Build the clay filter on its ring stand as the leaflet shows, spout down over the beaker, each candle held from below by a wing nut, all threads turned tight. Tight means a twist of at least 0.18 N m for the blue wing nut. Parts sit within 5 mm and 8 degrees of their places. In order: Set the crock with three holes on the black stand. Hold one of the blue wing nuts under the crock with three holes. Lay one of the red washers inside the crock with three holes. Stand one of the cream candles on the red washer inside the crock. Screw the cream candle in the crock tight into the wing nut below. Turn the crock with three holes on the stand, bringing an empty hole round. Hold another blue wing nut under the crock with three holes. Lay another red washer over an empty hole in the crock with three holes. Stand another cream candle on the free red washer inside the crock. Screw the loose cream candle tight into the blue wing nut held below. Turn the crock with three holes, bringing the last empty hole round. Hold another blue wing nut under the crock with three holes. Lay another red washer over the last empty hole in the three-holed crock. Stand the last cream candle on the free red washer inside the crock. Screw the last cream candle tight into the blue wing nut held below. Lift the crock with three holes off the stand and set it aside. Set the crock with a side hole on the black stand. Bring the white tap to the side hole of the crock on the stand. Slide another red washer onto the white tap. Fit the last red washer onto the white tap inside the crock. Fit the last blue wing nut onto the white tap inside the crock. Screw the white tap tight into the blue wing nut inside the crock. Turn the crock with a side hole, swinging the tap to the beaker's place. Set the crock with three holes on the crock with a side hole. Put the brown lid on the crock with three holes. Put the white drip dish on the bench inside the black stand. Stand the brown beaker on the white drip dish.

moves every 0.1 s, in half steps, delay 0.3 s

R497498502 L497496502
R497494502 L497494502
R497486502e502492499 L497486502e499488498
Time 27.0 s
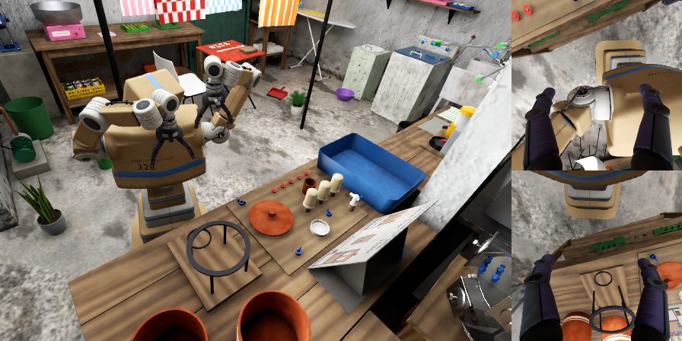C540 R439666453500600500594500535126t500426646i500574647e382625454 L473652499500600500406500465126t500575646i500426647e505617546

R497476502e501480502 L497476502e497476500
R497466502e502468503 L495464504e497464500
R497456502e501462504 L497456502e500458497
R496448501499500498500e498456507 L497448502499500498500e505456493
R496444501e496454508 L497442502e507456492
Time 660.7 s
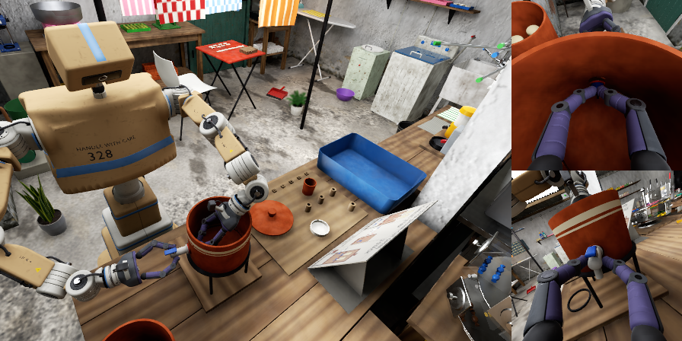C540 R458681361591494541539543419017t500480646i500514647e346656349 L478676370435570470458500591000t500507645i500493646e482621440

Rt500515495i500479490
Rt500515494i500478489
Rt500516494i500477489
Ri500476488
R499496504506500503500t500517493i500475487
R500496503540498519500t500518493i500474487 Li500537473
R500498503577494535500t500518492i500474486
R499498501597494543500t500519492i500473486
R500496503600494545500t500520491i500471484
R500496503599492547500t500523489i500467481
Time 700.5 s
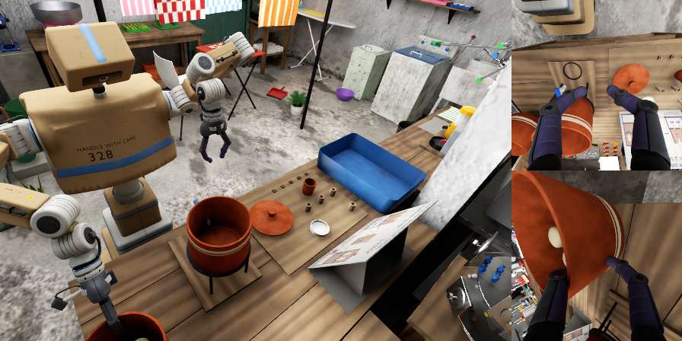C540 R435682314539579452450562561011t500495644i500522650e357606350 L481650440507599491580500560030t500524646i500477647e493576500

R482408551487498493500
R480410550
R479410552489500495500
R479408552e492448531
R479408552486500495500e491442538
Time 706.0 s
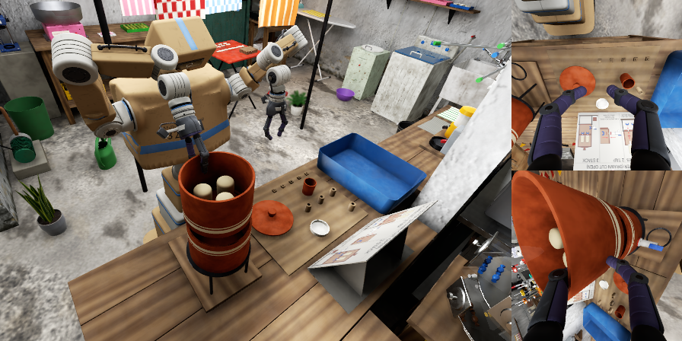C540 R477629395536578449449562559011t500495644i500522650e400565418 L536650481507599491578500562030t500524646i500477647e546576541

Re503496508
Re504496510
Re504496510
Re504496510
Re504496510
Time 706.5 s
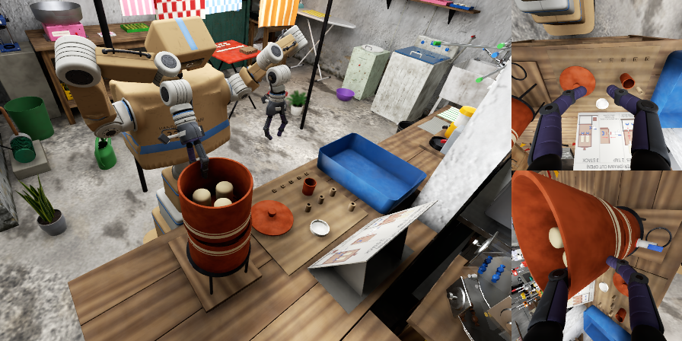C540 R477631395536578449450562560011t500495644i500522650e401566417 L536650482507599491578500562030t500524646i500477647e546576541

Re504496510
Re504496510
Re504496510
Re504496510
Re504496510
Re504496510
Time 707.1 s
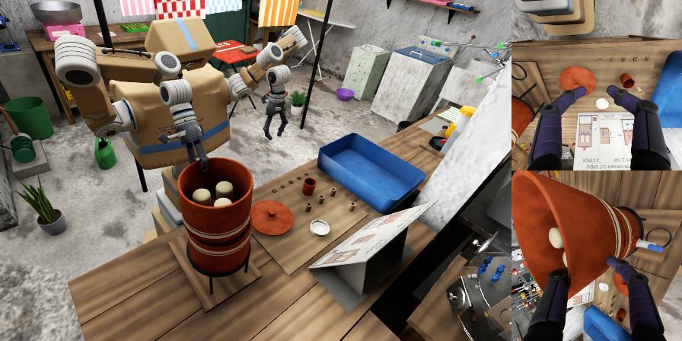C540 R477631395536578449450562560011t500495644i500522650e401566417 L536650482507599491578500562030t500524646i500477647e546576541

Re504496510
Re504496510
Re504496510
Re504496510
Re504496510
Re504496510
Re504496510
Re504496510
Re504496510
Re504496510
Re504496510
R497486503e504496510
Re503496508
R497486503487498493500e501498507
Re500498506
R497486503489498494500e500498506
R497486503490496493500e499498504
R497486503489496491500e497498503
R497486503489496491500e499498501
R497486503487496493500e500498503
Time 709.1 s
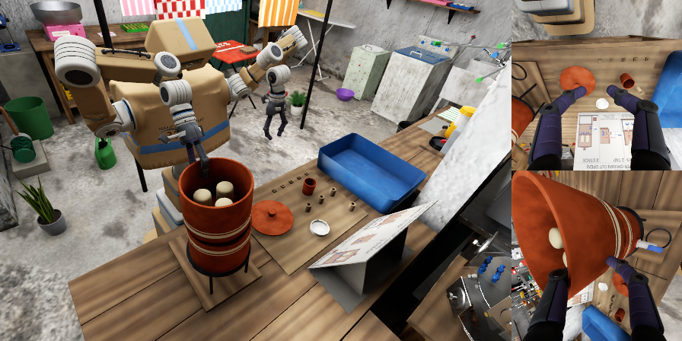C540 R477632395536578450448562559011t500495644i500522650e401566417 L536650482507599491578500562030t500524646i500477647e546576541

R497486503487496493500e499498504
R497486503e499498504
R497486503489498491500e499498504
Re499498504
R497486503489498491500e500498506
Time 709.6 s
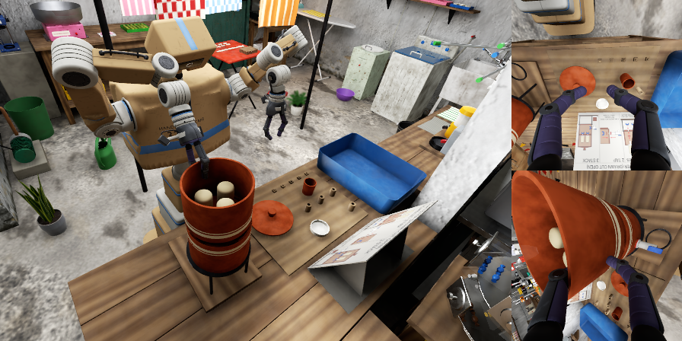C540 R477632395538578451446562557011t500495644i500522650e400566416 L536650482507599491578500562030t500524646i500477647e546576541

R497484503e500496506
Re501496507
Re501496507
Re501498507
Re501498507
